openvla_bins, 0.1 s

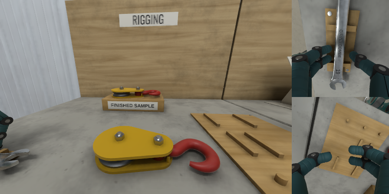R 379 -27 172, 0 97 24, -94 8 -34, 29, tips 0 -24 129, 12 22 130, -12 22 130. L -343 111 193, 0 97 24, 6 -24 97, 35, tips 0 27 146, 12 -25 147, -12 -25 147. Base. Head 4 14. Camera 174, 0 -97 -24

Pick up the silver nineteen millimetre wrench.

128 128 128 128 128 128 59 128 128 128 128 128 128 128 128 128 128 128 128 128 128 128 25 128 125 128 128 131 128 128 131 128 128 128 128 128 128
